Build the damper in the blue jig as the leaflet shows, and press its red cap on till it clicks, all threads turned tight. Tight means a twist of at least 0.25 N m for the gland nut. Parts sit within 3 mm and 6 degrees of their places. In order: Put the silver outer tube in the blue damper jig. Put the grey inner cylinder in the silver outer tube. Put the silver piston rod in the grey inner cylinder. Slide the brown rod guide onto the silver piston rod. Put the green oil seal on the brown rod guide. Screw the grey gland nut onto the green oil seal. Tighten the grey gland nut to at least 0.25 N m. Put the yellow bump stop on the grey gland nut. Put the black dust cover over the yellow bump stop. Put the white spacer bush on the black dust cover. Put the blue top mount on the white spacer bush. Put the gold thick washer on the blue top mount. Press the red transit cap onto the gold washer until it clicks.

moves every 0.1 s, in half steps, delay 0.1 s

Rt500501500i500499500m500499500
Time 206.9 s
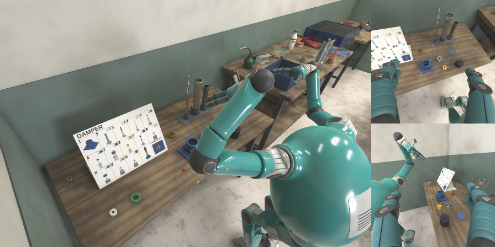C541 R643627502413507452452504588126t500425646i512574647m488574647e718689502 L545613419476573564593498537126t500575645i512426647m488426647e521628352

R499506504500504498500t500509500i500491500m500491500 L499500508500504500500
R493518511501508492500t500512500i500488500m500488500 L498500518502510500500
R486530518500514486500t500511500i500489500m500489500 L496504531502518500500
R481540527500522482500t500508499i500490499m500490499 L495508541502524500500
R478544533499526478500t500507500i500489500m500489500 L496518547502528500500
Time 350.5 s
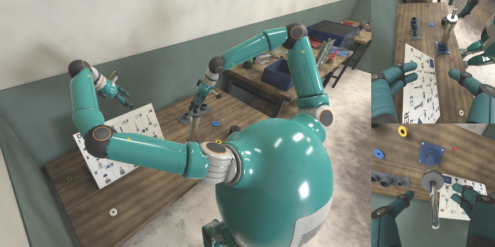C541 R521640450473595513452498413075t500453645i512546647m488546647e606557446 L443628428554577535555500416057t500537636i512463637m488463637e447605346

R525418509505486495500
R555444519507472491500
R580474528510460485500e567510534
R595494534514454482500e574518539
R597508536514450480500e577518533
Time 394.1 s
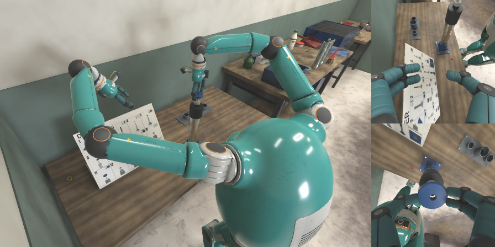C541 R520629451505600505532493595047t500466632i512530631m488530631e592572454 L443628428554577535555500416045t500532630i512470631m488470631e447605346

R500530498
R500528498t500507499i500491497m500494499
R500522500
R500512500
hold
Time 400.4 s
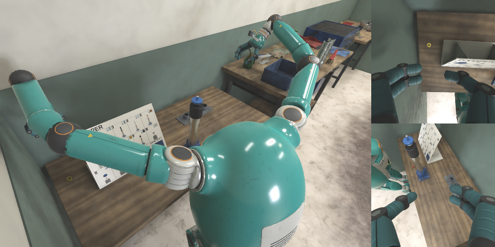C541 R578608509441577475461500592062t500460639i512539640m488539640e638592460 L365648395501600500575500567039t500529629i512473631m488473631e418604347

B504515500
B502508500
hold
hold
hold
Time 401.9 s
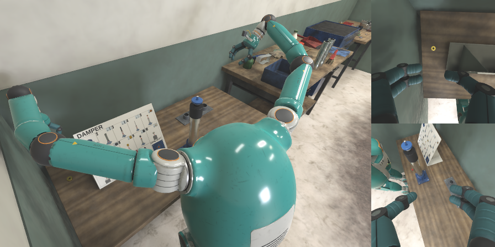C541 R573608507441577475461500592062t500460639i512539640m488539640e633592459 L360664394500600499575500567039t500529629i512473631m488473631e412609342

L504602499
L502604500502500500500
L502604500
L502604500
L500604500
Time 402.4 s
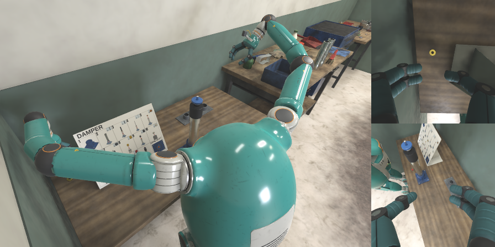C541 R573608507441577475461500592062t500460639i512539640m488539640e633592459 L361695394500600500575500567039t500529629i512473631m488473631e411623341

L500602500
L500592500
L500582500
L500562500
L500542500
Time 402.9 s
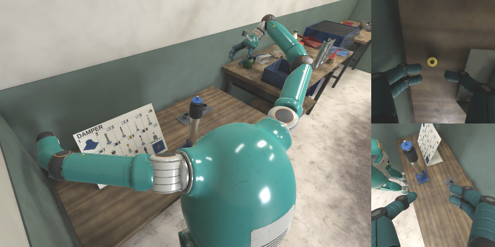C541 R573608507441577475461500592062t500460639i512539640m488539640e633592459 L361718394500600500575500567039t500529629i512473631m488473631e412634346

L500520500
hold
L500500500
hold
L500504500
L498518498
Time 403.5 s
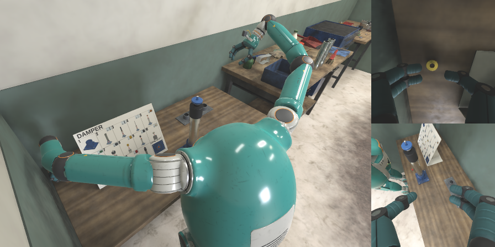C541 R573608507441577475461500592062t500460639i512539640m488539640e633592459 L361722394500600500575500567039t500529629i512473631m488473631e413637347

L496534497
L498540498
L498534500
L500520500
hold
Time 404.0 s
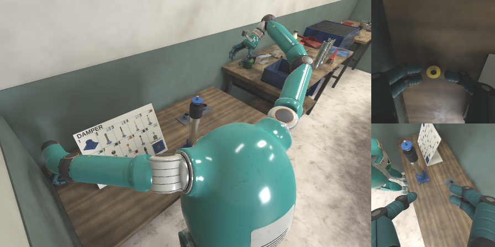C541 R573608507441577475461500592062t500460639i512539640m488539640e633592459 L360729393500600500575500567039t500529629i512473631m488473631e414643351

L500502500m500499500
L500502500
Lt500496500i500504500m500504500
L500498500t500495500
L500494500i500504500
Lt500497500i500504500m500505500
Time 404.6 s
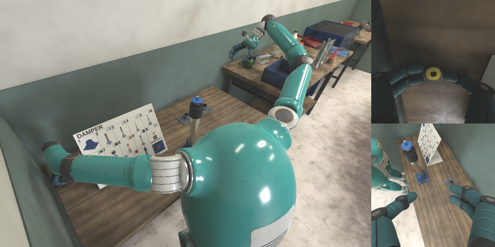C541 R573608507441577475461500592062t500460639i512539640m488539640e633592459 L360730393500600500575500567031t500525629i512476630m488477630e414643351

Lt500498500i500504500m500504500
Lt500498500i500504500m500504500
Lt500497500i500504500m500504500
Lt500497500i500504500m500504500
Lt500496500i500504500m500504500
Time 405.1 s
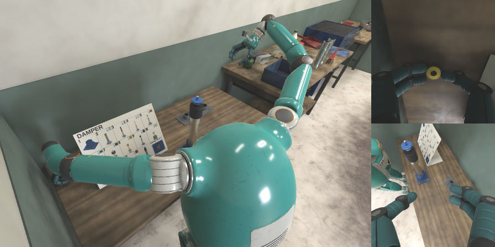C541 R573608507441577475461500592062t500460639i512539640m488539640e633592459 L360729393500600500575500567023t500522629i512481630m488482630e414643351

Lt500496500i500504500m500504500
Lt500501500i500500501m500504500
Lt500500499i500501500m500501500
Lt500497498i500503499m500502499
Lt500494497i500504498m500503498
Lt500497499i500502499m500501499
Lt500496498i500503498m500502498
Lm500503498
Lt500495498i500505498m500504498
hold
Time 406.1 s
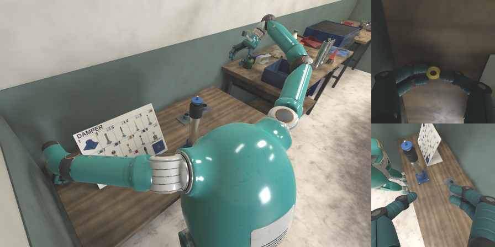C541 R573608507441577475461500592062t500460639i512539640m488539640e633592459 L360729393500600500575500567019t500520629i512483630m488484630e414643351

L500498500
L500492500t500494498
L500480500m500505498
L500464500
L500448498
L500428500
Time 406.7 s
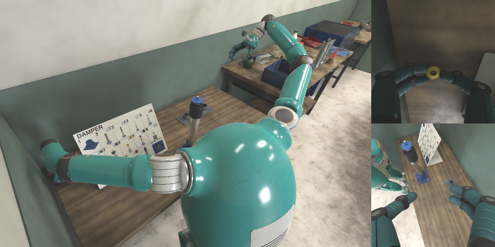C541 R573608507441577475461500592062t500460639i512539640m488539640e633592459 L360725393500600500575500567019t500520630i512483631m488485630e413640349

L500410500500502500500e489440477
L500402500i500506498
L500396500500504498500
L500396500500504498500t500493497
L498392500500504500500i500506497
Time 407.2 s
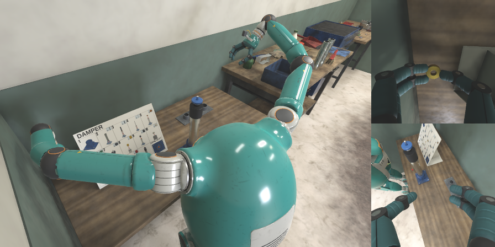C541 R573608507441577475461500592062t500460639i512539640m488539640e633592459 L360701393500600500576500565019t500520630i512483631m488485630e411625342

L498394500m500505497
L498394500500502500500
L500394500500504500500
L502394500
L508394503498502498500
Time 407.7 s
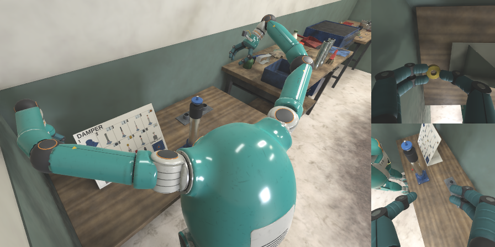C541 R573608507441577475461500592062t500460639i512539640m488539640e633592459 L360671393499600501578500563019t500520630i512483631m488485630e412613339

L517396506498504500500
L532402512
L546410516500504500500
L563422522
L576438527498504498500
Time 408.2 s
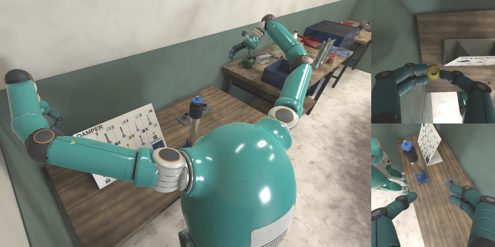C541 R573608507441577475461500592062t500460639i512539640m488539640e633592459 L367644396500600501580500560018t500520630i512484631m488485630e413603340

L586454529498504498500
L595468532500504500500e505480491
L597480532500504500500
L599486534500504498500
L601490535
